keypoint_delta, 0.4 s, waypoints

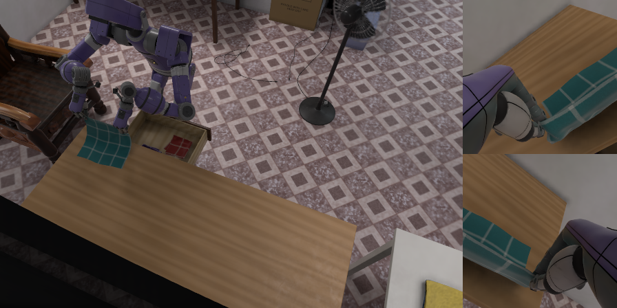R -720 1250 965, -1 100 -3, -36 -3 -93, 0, tips 14 39 126, 17 51 125, 6 45 62, -10 43 55. L -514 1256 885, -2 100 -3, 37 4 93, 0, tips 7 -42 124, 19 -46 124, 6 -45 63, -10 -43 55. Base. Camera 2184, 1 86 52, 100 -1 0

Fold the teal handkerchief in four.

R498500495503500505500500497t501514496i502490496m500500501r500499500 L499500495500500502501500502t509490498i500509496m500500500r500500500 B500500500
